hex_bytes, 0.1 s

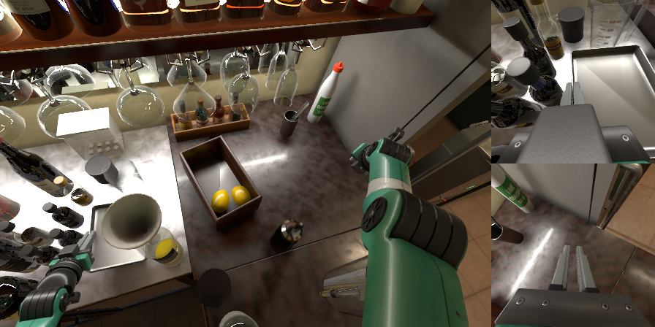R 392 578 369, 27 84 47, 68 18 -71, 12. L -410 742 166, -19 66 73, 97 3 23, 3. Base. Camera 805, 7 86 51, 100 -8 0

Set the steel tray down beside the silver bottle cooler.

800800800800800800D8F7B27FE8398087FF7E8FF2800800800
